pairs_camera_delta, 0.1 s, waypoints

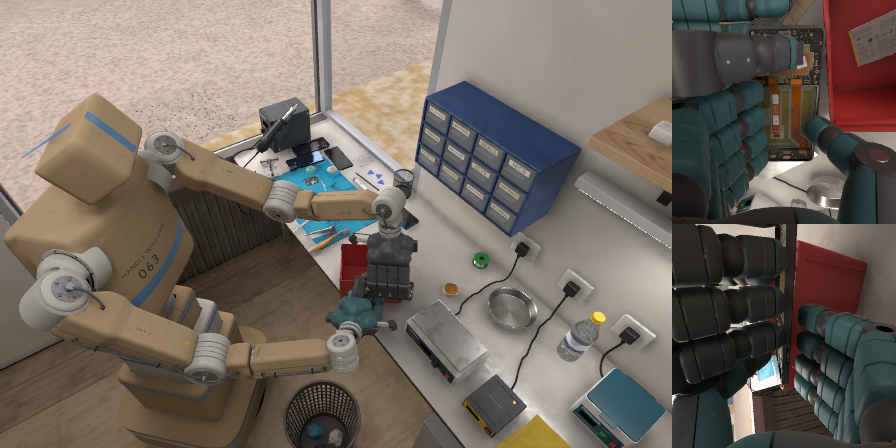R 85 198 1249, 26 -43 87, 7 90 42, 26, tips 0 -27 180, 43 24 183, 14 24 183, -14 24 183, -43 24 183. L 162 171 1225, 10 84 54, 25 -55 80, 41, tips 0 36 180, 43 -31 184, 14 -31 184, -14 -31 184, -43 -31 184. Camera 1213, -1 -67 -74

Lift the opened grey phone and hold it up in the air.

R: position x=+1 y=-1 z=+0 rotation rx=-0.5 ry=-0.2 rz=+0.0 grip=-9 thumb thumb_x=+0 thumb_y=+5 thumb_z=+0 index index_x=+0 index_y=-5 index_z=+0 middle middle_x=+0 middle_y=-5 middle_z=+0 ring ring_x=+0 ring_y=-5 ring_z=+0 little little_x=+0 little_y=-5 little_z=+0 | L: position x=+0 y=+0 z=-1 rotation rx=+0.1 ry=-0.1 rz=+0.0 grip=-15 thumb thumb_x=+0 thumb_y=-16 thumb_z=-4 index index_x=+0 index_y=+7 index_z=-2 middle middle_x=+0 middle_y=+6 middle_z=-2 ring ring_x=+0 ring_y=+6 ring_z=-2 little little_x=+0 little_y=+6 little_z=-2
